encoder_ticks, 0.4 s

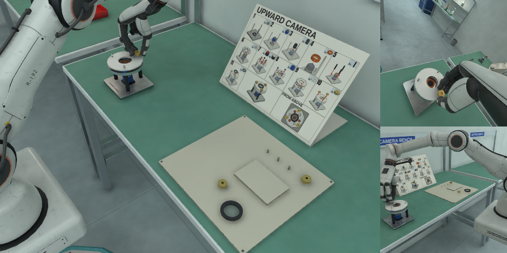R joints -20 51 54 7 98 -134, 646 350 122, -1 -1 -100, -44 90 -1, 16, tips 20 46 177, 34 83 178, 9 84 178, -14 57 92, -30 56 83. Torso joints 503. Camera 101 -565 720, 48 56 -68, 76 -65 0
1821,2633,2663,2123,3165,526,16,20,46,177,34,83,178,9,84,178,-14,57,92,-30,56,83,503

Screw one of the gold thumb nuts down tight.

1817,2445,2977,2340,2723,924,1,23,61,174,33,76,176,9,79,176,-14,58,85,-29,57,77,503
